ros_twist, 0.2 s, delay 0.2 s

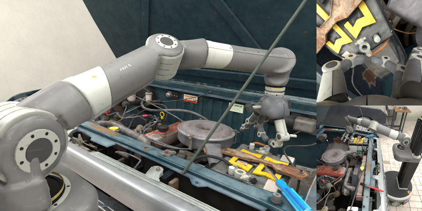R 767 -229 917, 5 -2 -100, 64 77 2, 14, tips 0 -22 157, 30 120 162, 0 15 158, -30 122 159. Camera -61 -403 1228, 74 62 -25, 65 -76 4

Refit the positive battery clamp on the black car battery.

twist: {linear: {x: 0.000, y: 0.001, z: -0.018}, angular: {x: 0.00, y: 0.00, z: 0.00}}
gripper: {position: 0.012}
thumb: {thumb_x: 0.000, thumb_y: 0.000, thumb_z: 0.000}
index: {index_x: 0.000, index_y: 0.005, index_z: -0.007}
middle: {middle_x: 0.000, middle_y: 0.005, middle_z: 0.008}
ring: {ring_x: 0.000, ring_y: 0.006, ring_z: -0.008}
